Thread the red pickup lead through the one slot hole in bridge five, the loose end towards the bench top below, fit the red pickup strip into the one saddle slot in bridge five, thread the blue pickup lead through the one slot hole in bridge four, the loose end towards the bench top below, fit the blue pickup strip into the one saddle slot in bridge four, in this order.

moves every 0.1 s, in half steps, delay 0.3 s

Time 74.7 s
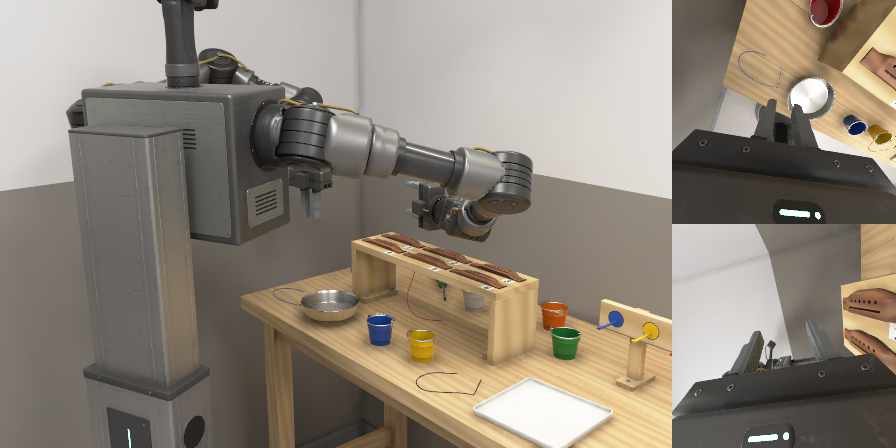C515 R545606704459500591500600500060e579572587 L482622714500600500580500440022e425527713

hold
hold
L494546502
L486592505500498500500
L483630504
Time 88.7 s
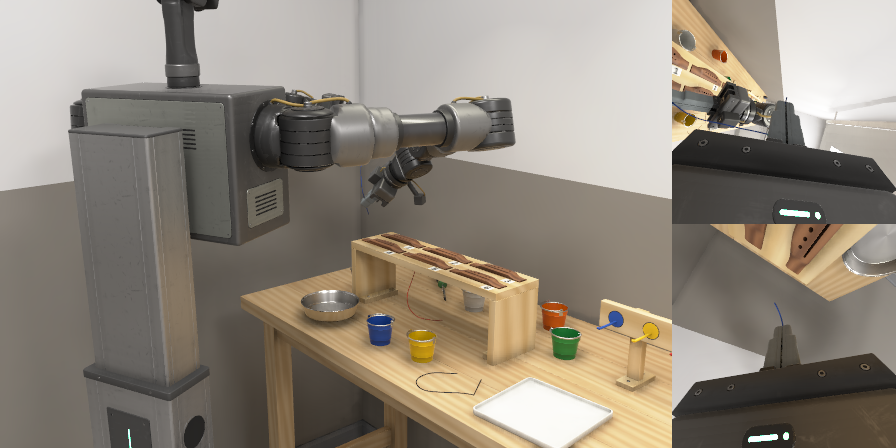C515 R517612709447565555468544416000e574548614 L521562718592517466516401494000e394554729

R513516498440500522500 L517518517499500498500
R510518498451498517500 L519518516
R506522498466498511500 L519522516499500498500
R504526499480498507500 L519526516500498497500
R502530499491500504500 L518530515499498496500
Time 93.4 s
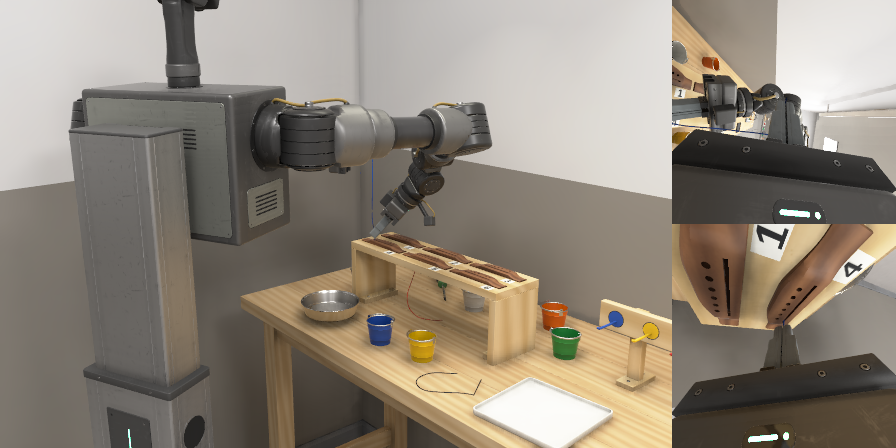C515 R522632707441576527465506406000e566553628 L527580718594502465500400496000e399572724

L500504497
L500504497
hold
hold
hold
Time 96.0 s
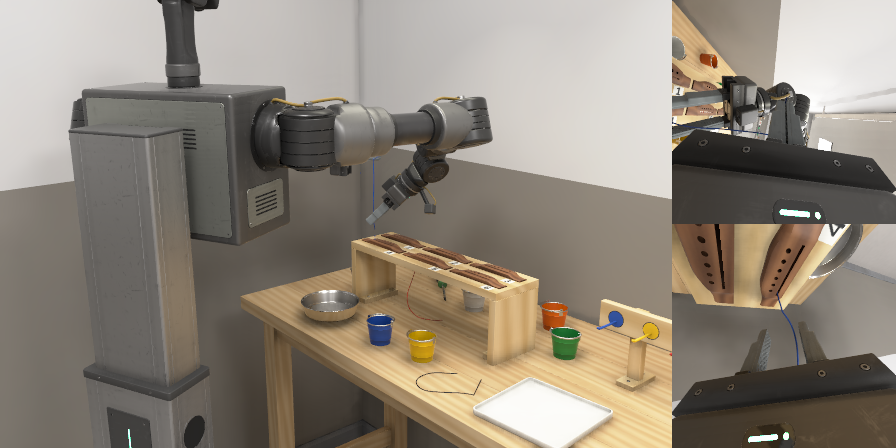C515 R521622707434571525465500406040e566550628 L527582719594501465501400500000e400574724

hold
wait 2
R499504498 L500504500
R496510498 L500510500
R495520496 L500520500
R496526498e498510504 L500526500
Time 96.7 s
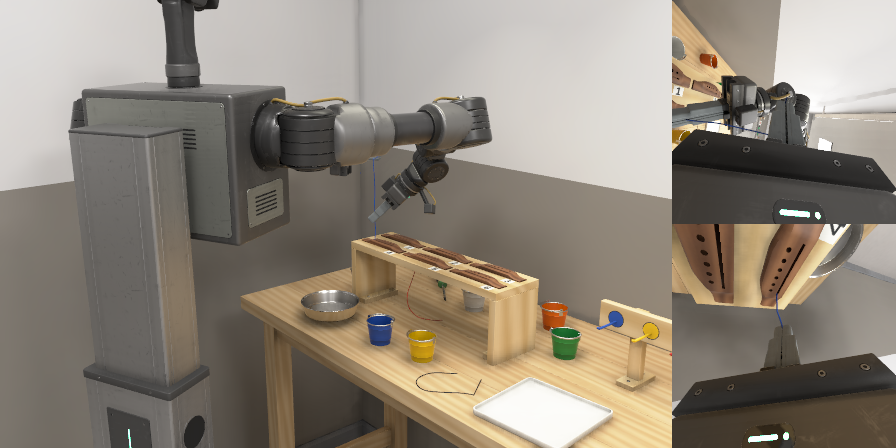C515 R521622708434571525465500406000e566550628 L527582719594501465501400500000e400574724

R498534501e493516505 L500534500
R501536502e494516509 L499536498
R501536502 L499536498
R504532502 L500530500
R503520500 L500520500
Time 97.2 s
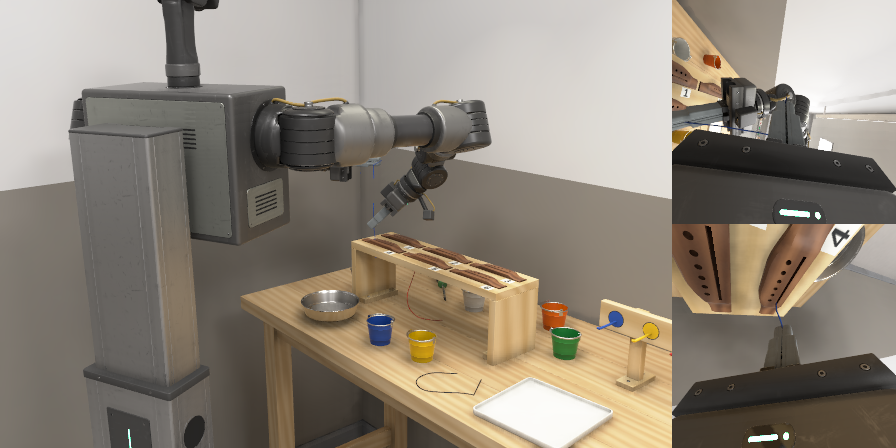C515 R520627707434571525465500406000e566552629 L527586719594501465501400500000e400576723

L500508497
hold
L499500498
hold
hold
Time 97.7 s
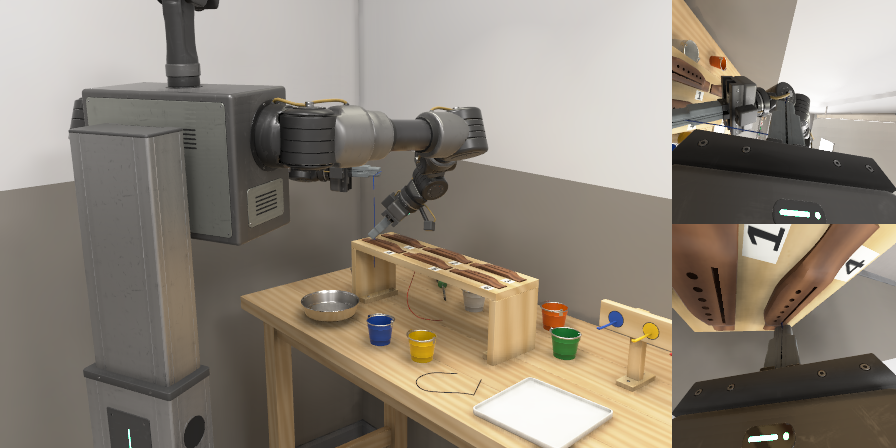C515 R521633708434571525465500406000e565555630 L527593719594501465500400500000e401579721

R500500500500500500540
hold
hold
hold
hold
hold
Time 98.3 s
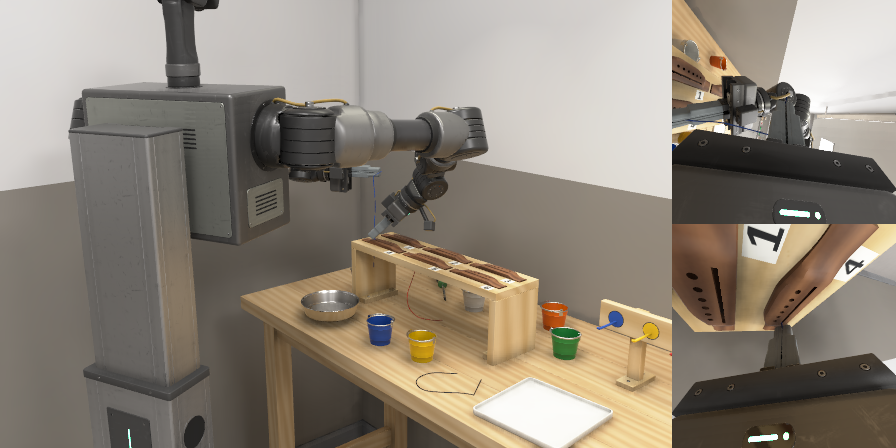C515 R521633708434571525465500406003e565555630 L527593719594501465501400500000e401580721

hold
R500486500
R500464500
R501446502
R500444500
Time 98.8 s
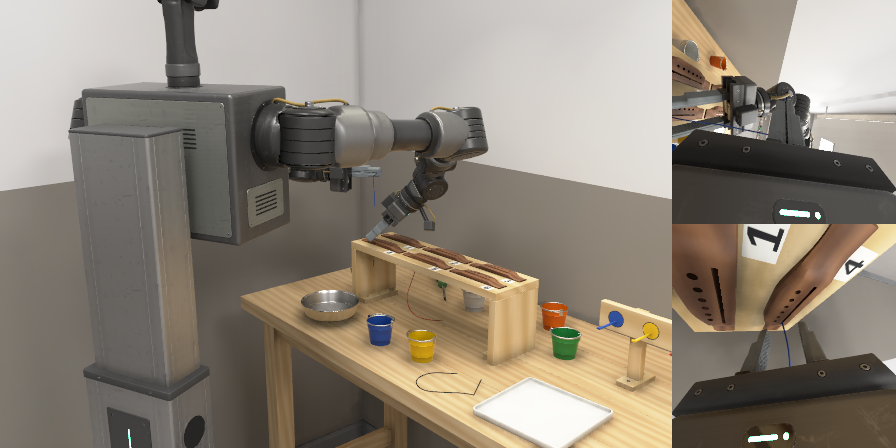C515 R521633707434571525465500406040e565555630 L527593719594501465501400500000e401579721

R500458500500500503500
R500478500
hold
hold
hold
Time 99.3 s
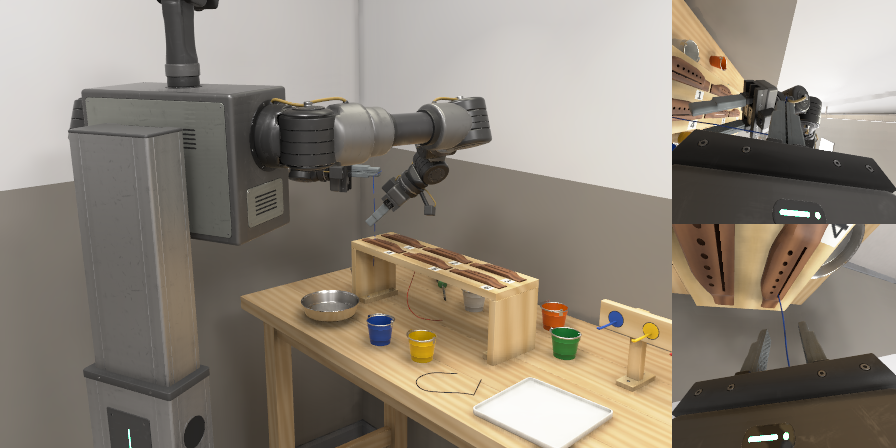C515 R521622708434571525465500406040e566550628 L527593719594501465500400500000e401579721

hold
R499500498500500500460
hold
hold
hold
hold
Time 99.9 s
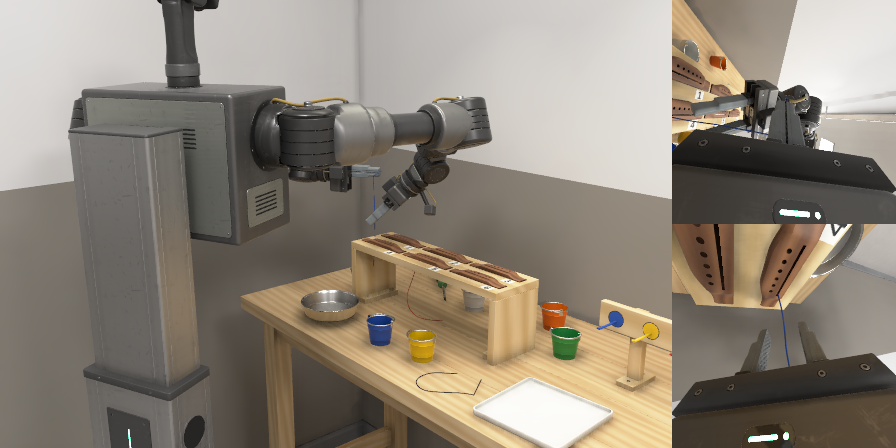C515 R521622708433570525465500406034e566550628 L527593719594501465500400500000e401579721

hold
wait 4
R498502504 L500504500
R496508508 L500508500
R496518508 L500518500
R500526503 L500526500
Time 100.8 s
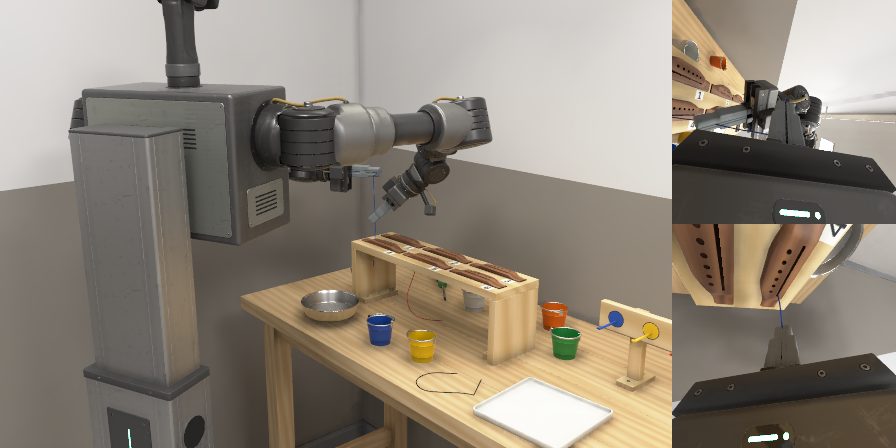C515 R521622708433570525465500406000e566550628 L527593719594501465501400500000e401579721

R500532497 L500534500
R499536496 L499536498
R499536496 L500534500
R500530497 L499530498
R499518498 L500520500
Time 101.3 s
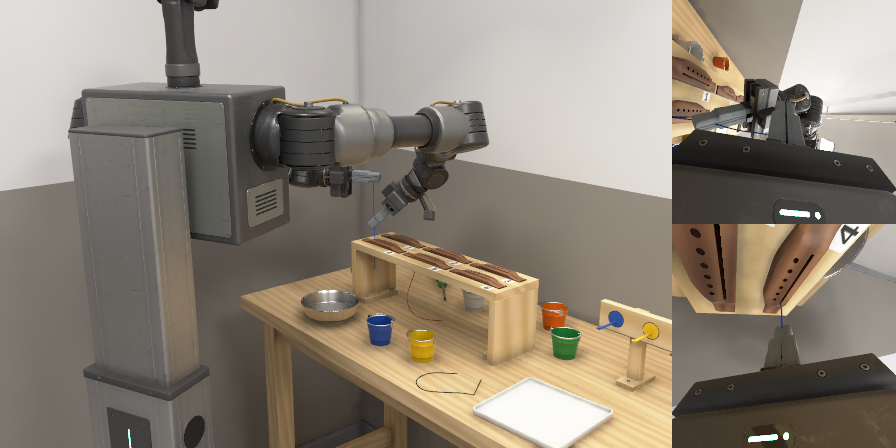C515 R521627709433570525465499406000e565553630 L527597719594501465500400500000e402582720

R499508498
hold
hold
R500500500500500500540
hold
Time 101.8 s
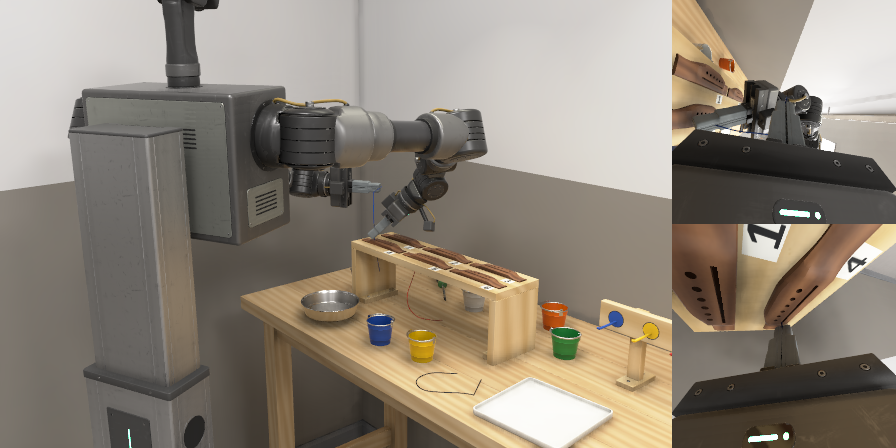C515 R520633708433570525465500406000e564556630 L527603719594501465500400500000e403585718

hold
hold
hold
hold
R500492500
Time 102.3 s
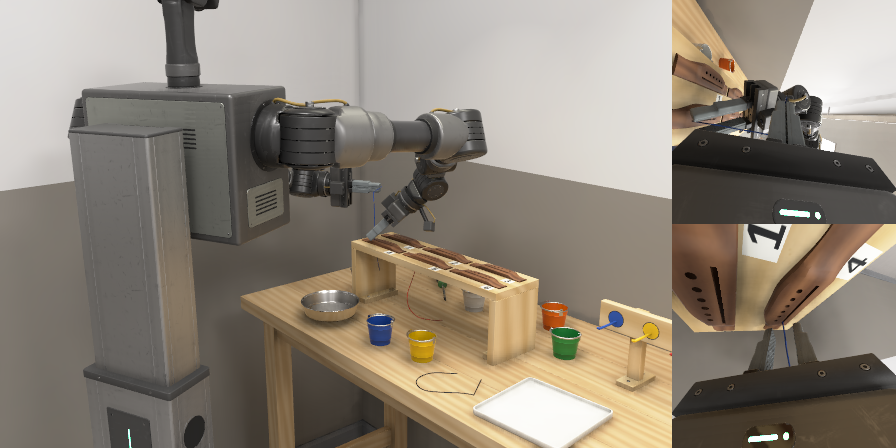C515 R521633708433570525465500406033e564556630 L528603719594501465500400500000e403585718

R502474499500498497500
R503456498
R502444496 L499500498
R500450497
R500468497
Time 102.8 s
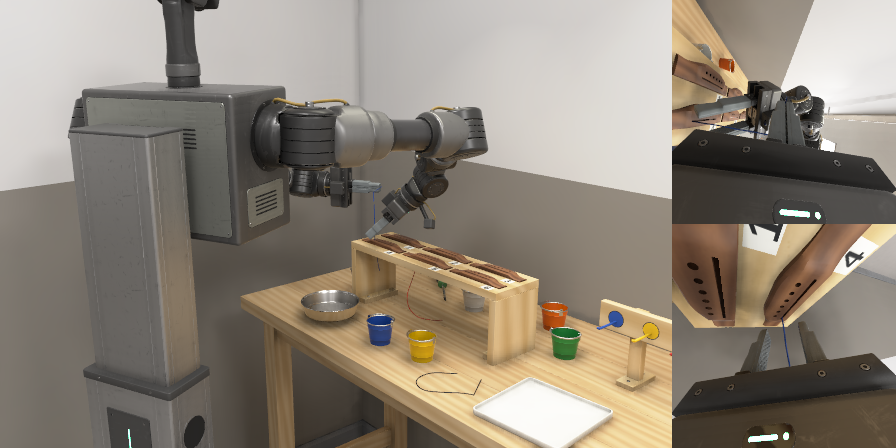C515 R521630708434571524466500406040e565555630 L528603719594501465501400500000e403585718

hold
hold
hold
R500500500500500500460
hold
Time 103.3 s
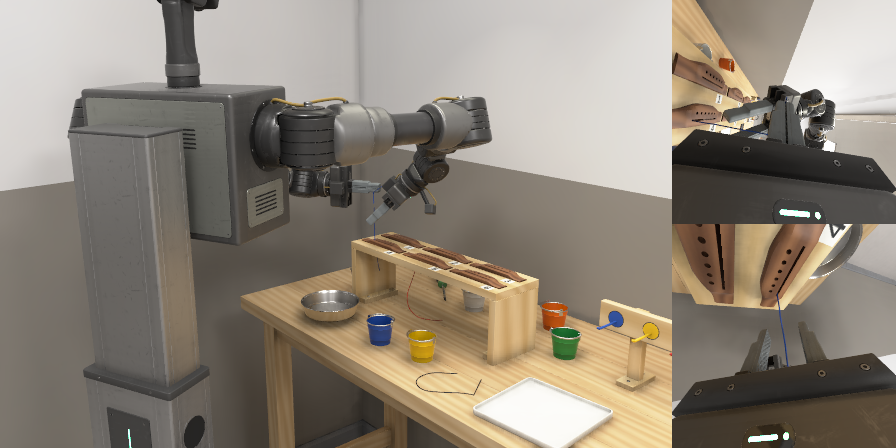C515 R521622707434571524466500406040e566550628 L527603719594501465500400500000e403585718

hold
hold
hold
hold
hold
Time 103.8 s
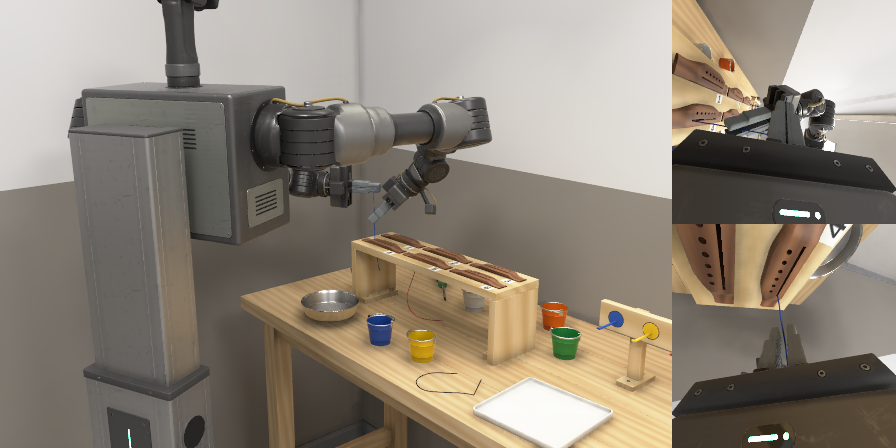C515 R521622707434571524466500406003e566550628 L527603719594501465500400500000e403585718

hold
R498504504 L500504500
R497510507 L500508500
R496518505 L500518500
R498526501e496510505 L498526501
R499532498e497510507 L500534500
R500536497e496516505 L500536500
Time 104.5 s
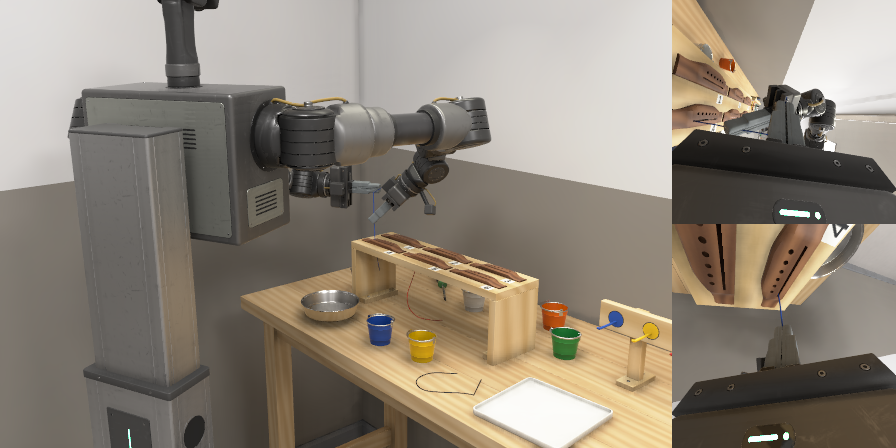C515 R521623708434571524466500406000e566550629 L527604719594501465501400500000e403585718

R500536497 L500536500
R500532497 L499532498
R502520499 L499520498
hold
hold
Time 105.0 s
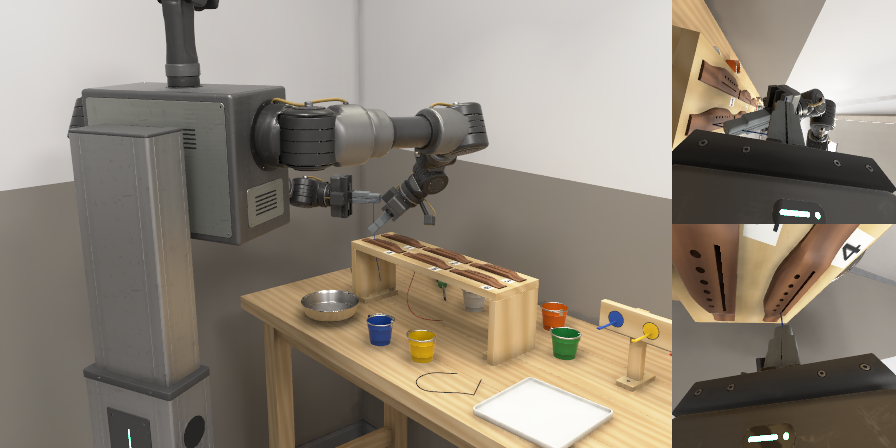C515 R521630708434571524466500406000e565554630 L527611719594501465500400500000e405589716

hold
L500500500
R500500500500500500514
hold
hold
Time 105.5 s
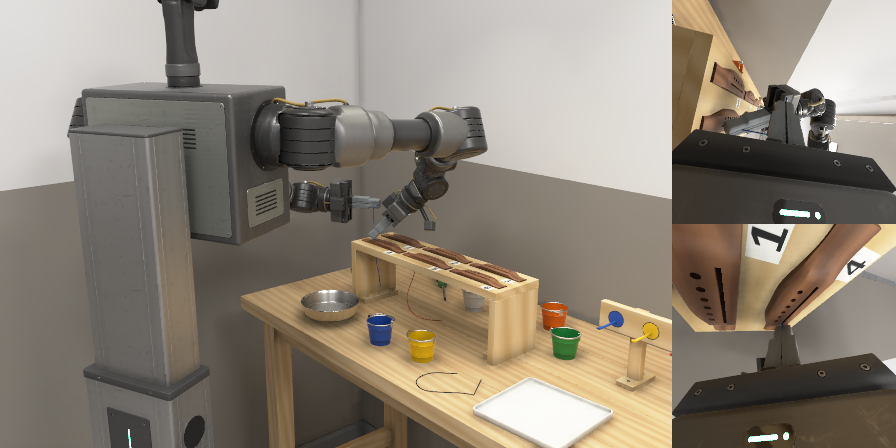C515 R521633708434571524466500406000e564555630 L527614719594501465500400500000e405590715

hold
R509492496500498497500
R535474488504494495500 L500502500499500498500
R558460481510486486500 L500504500
R565456481516472474500 L500508500
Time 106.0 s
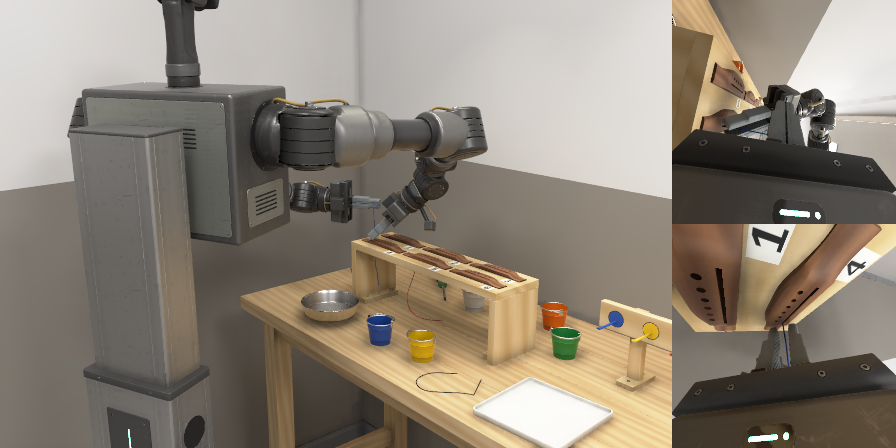C515 R521633708434571524466500406014e564555630 L527614719594501465500400500000e405590715

R557460484522458462500 L500508500
R552464490525446456500 L498512501
R549466493526440453500 L498514501
R545466495523436452500 L499514498
R534468496518434453500e468438525 L500512497
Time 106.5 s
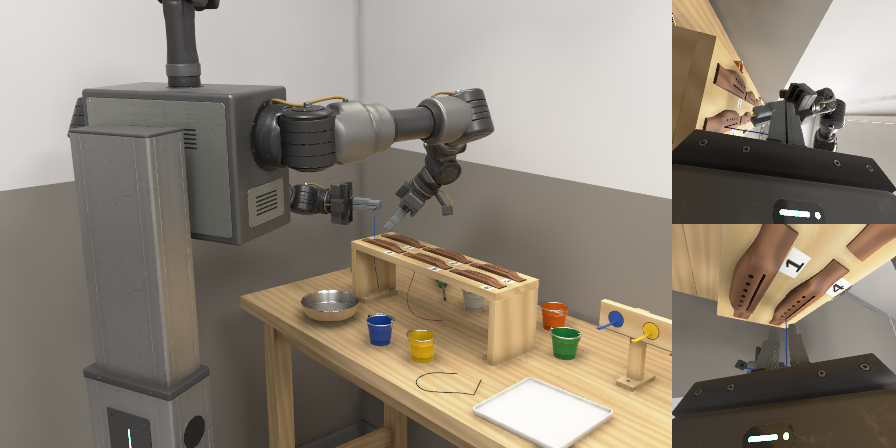C515 R532625704441578521482513402014e566544628 L528615719594500465500400500000e406591714

R512472499515432455500e459452536 L502510499
R487478506511430456500e454464542 L500506500
R468480513507428458500e444464549 L498504501
R455484517503428459500e431466555
R452490519500430461500e425472557
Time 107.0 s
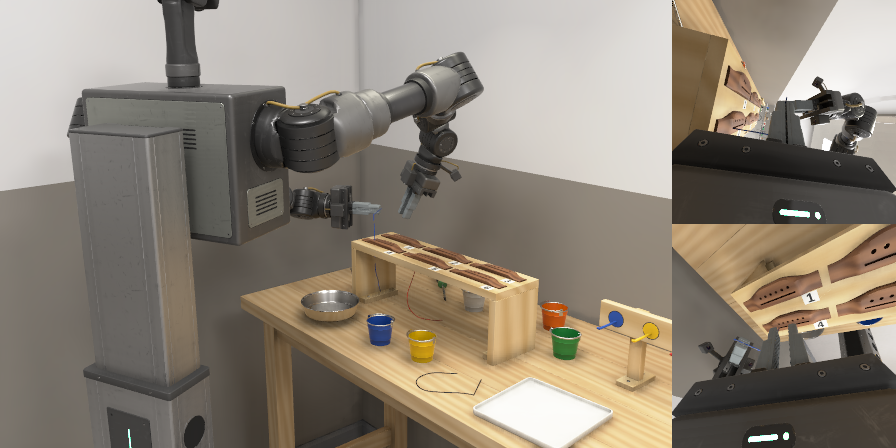C515 R541618703465593512541527413014e559528634 L528618719594500465500400500000e407592713

R448498520498436465500e422484560
R437506522496450473500
R439510521496466483500
R460508513497482492500
hold
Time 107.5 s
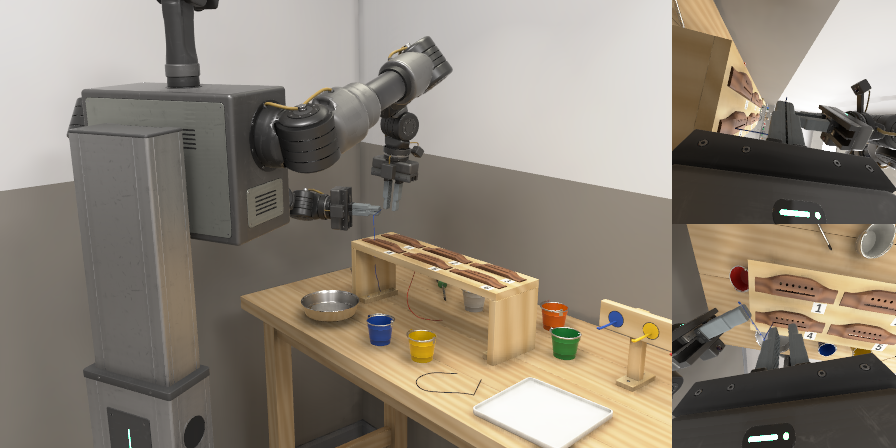C515 R532615707493600503587508451014e544521646 L527619719594500465500400500000e407593713

hold
hold
hold
R495508503
R493516507500502500500
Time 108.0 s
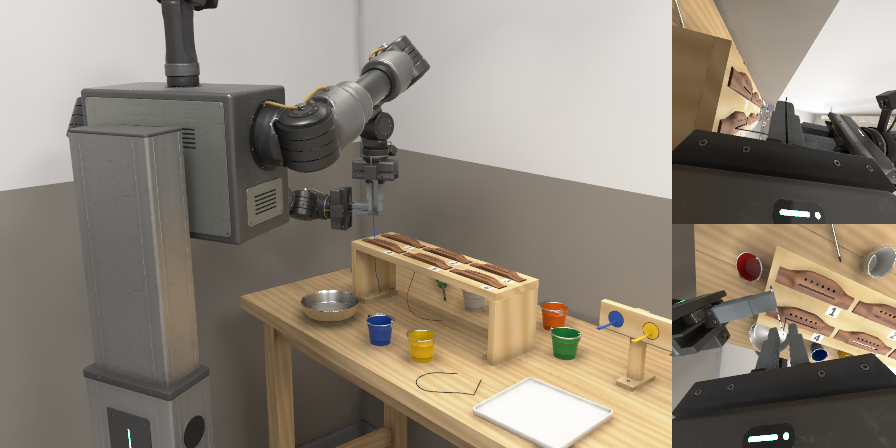C515 R524616710500600500594500466014e535521653 L527619719594500465500400500000e407593712

R495518506
R500512503
R502506499
hold
hold
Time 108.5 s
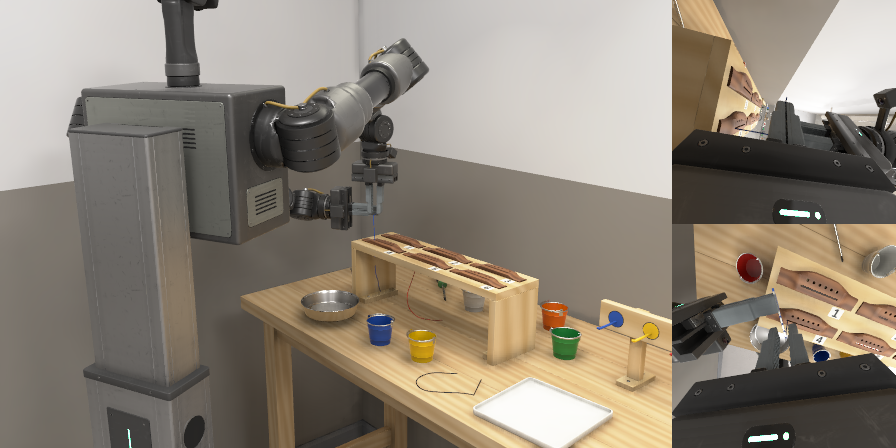C515 R523618711500600500594500465014e534523654 L527619719594500465500400500000e407593712

hold
hold
R500500500500500500495
hold
R500500500500500500495
R500498500500500500497
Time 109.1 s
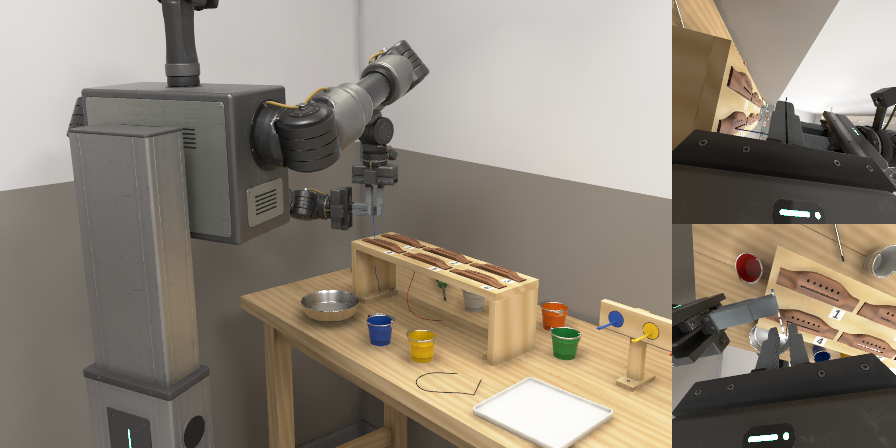C515 R524619710500600500594500465014e535524654 L527619719594500465500400500000e407592712

hold
R500498500500500500497
hold
R500500500
R500500500500500500504
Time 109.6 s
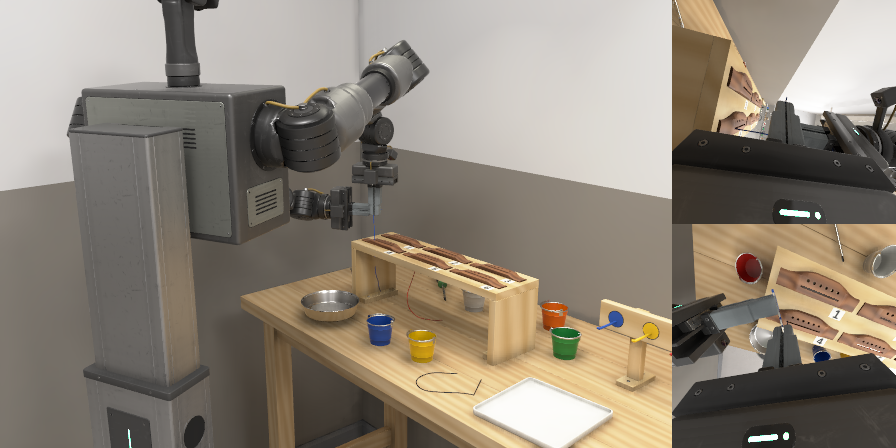C515 R524619711500600500594500465002e535524654 L527618719594500465500400500000e407592712

hold
hold
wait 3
L500500500500500500512
hold
hold
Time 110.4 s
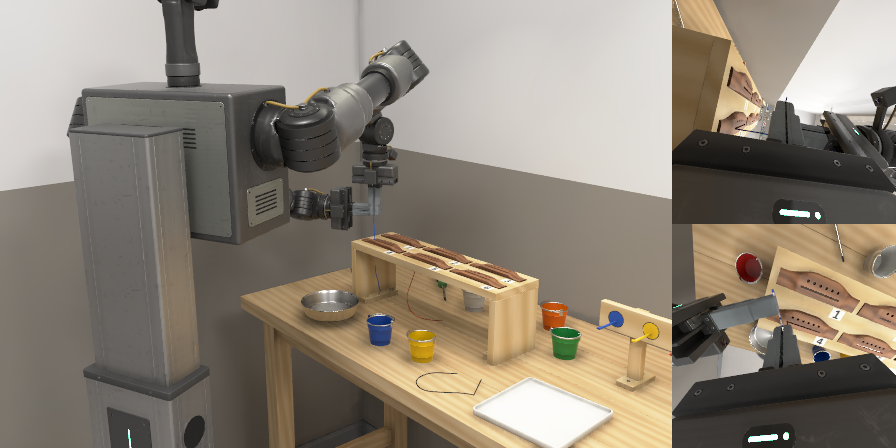C515 R524619711500600500594500465001e534524654 L527619719594500465500400500000e407592712

hold
L494498502
L482498505
R499502498500508500500 L468498510
R502504499499522498500 L454500515
R503508498499538498500 L455498517
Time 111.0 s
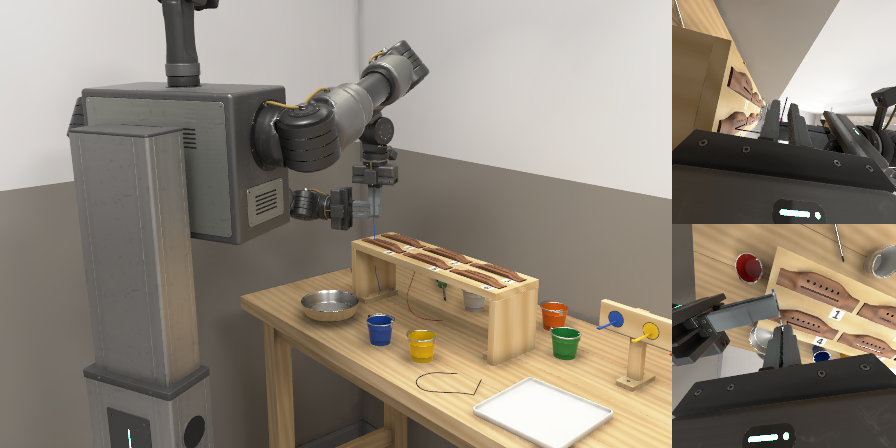C515 R524619711500600500594500465001e534524654 L527619719594500465500400500012e407592713

R505512497500550500500 L469494512
R505514494498558501500 L486488505
R509516491498564501500 L496486501
R507516493498568501500 L496488501
R504518492498574501500 L494488502
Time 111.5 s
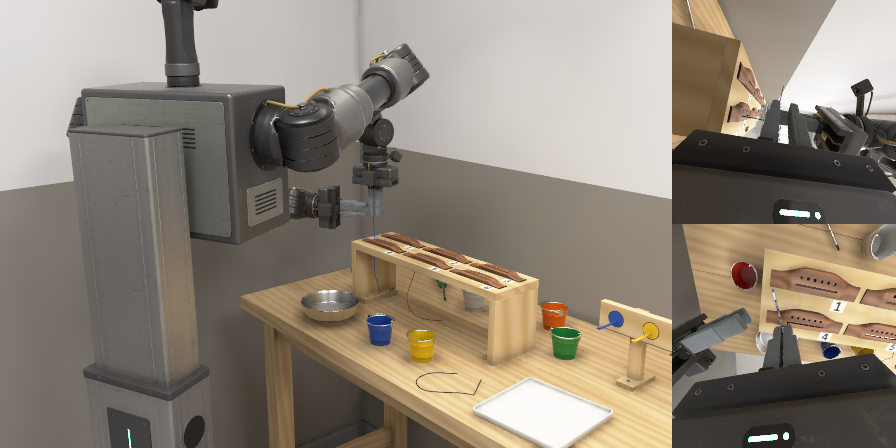C515 R524620710500600500584500446001e535526654 L519618722594500465500400500012e398592716

R504518492498578501500 L491488504
R503520490500580503500 L492488503
R505520489501580502500e522526490 L492488503
R502520489501580502500e521522488 L496488501
R501518487500580503500 L494488502
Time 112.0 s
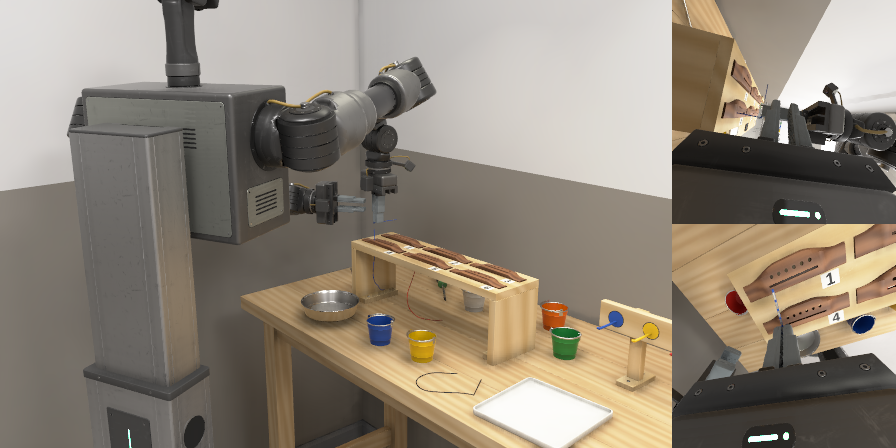C515 R525624709499600499542499409001e539533653 L517615723594500465500400500012e396591717

R499518488500578503500 L492488503
R499516491500576503500 L492486503
R497518492501572502500e511512492 L492486503
R499516491500568500500e511508492 L493488500e492488506
R496514491500562500500e514510492 L493488500
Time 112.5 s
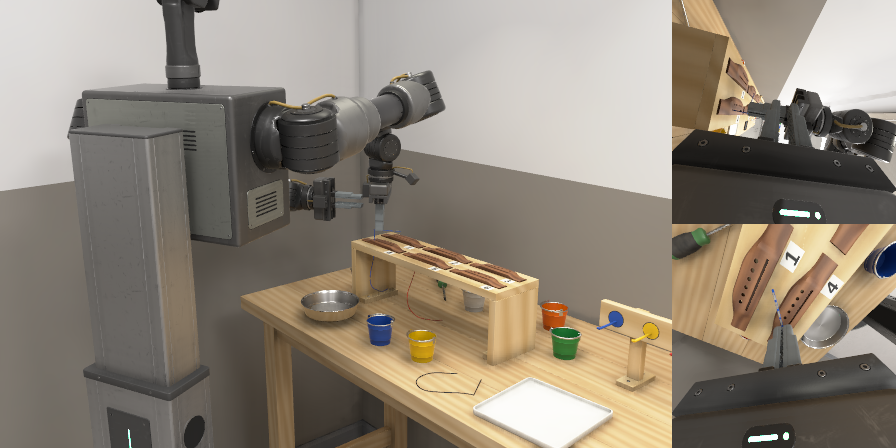C515 R526629706497600501477500403001e544539650 L516613724594500465500400500012e393590719

R495512493501556502500e510520493 L491488501
R495514493501550502500e510518493 L492490503
R499510496501536502500 L494492502
L498494501
R500500500500506500500
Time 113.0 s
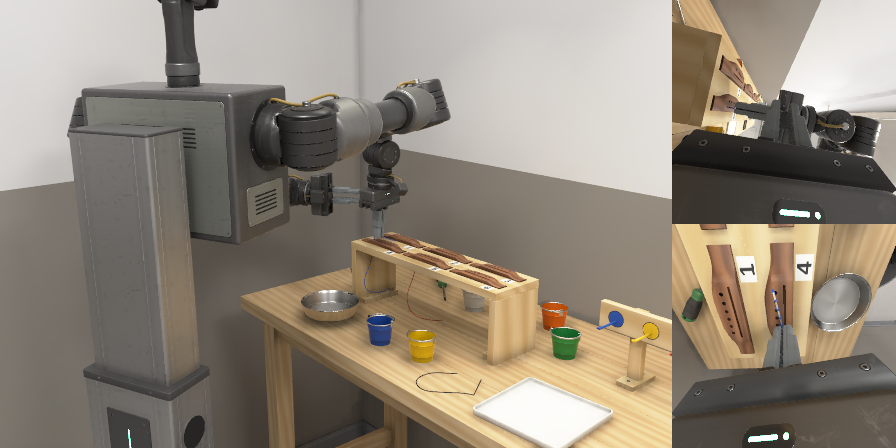C515 R525633704497600503430500428001e547543648 L514610724594500465500400500012e391588720

hold
hold
R497500500
R496500501500498500500
hold
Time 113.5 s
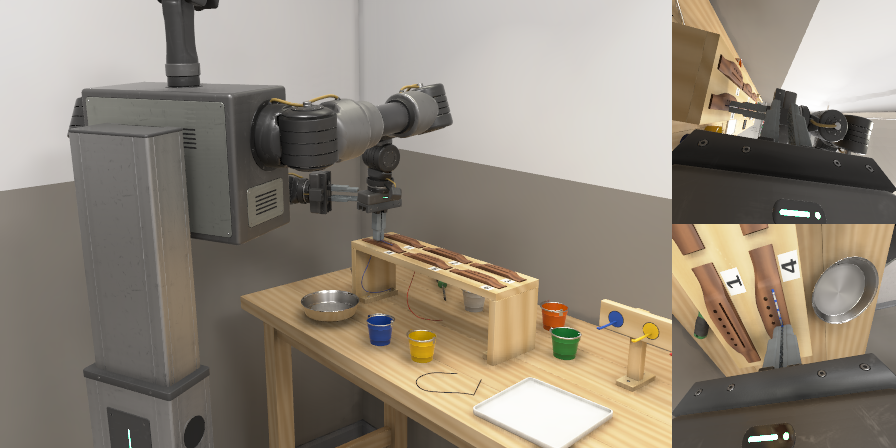C515 R525634704497600504419500441001e548544648 L513608724594500465500400500012e390587721

hold
hold
R500500500
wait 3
R500502500
R502504499
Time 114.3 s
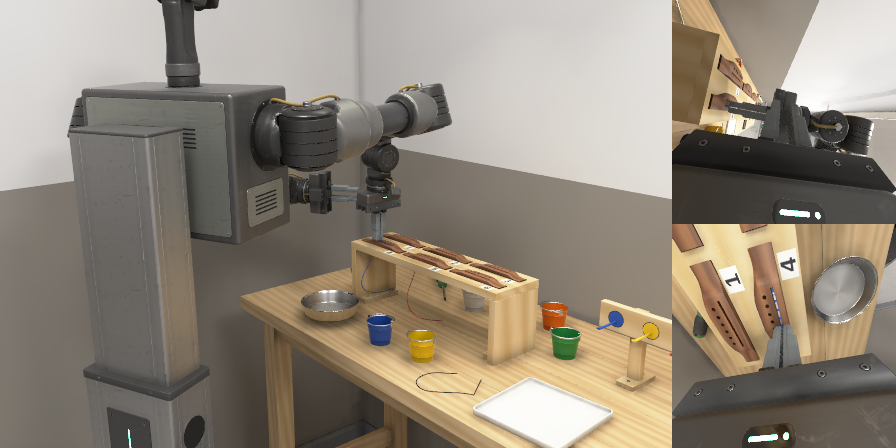C515 R525634704497600504420500440001e548544648 L513609724594500465500400500012e391587721

R503506500
R503506500
hold
R500502500
R499504498
R499506498
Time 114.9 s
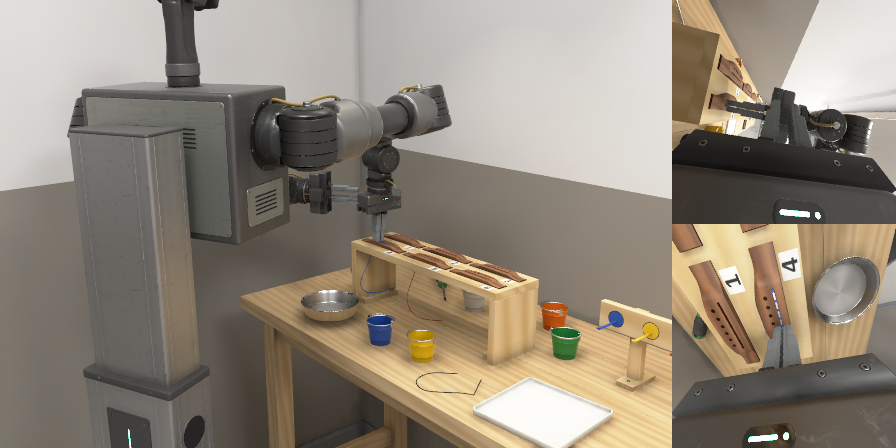C515 R525635704497600504420500440001e548545648 L513609724594500465500400500012e391587721

R500500500
hold
hold
hold
hold
hold
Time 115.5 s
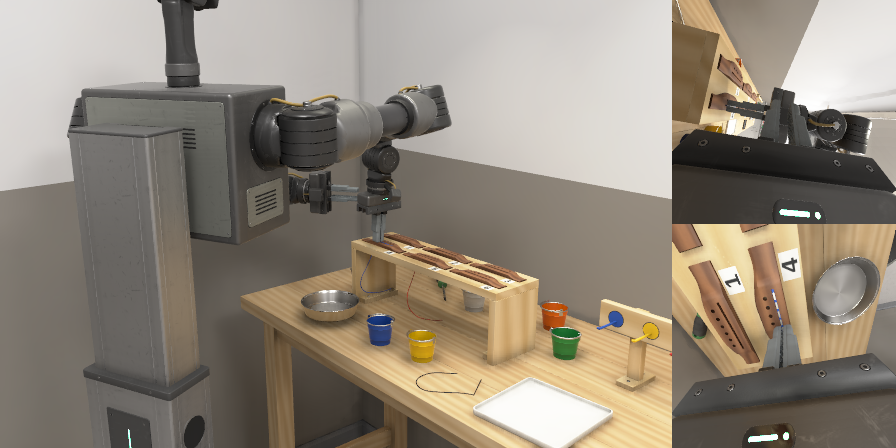C515 R525635704497600504420500440001e548545648 L513609724594500465500400500012e391587721

R500500500500500500511
hold
hold
hold
hold
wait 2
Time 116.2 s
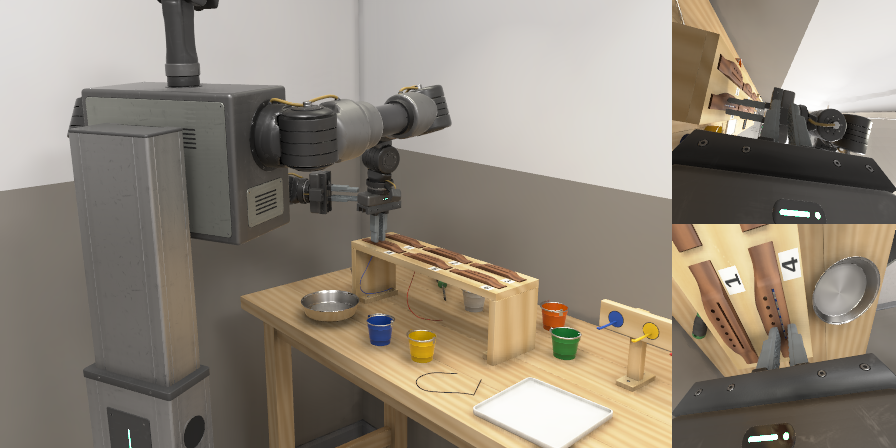C515 R525635704497600504420500440012e548545648 L513608724594500465500400500012e391587721

hold
hold
hold
hold
R502466496500500500540e504464495
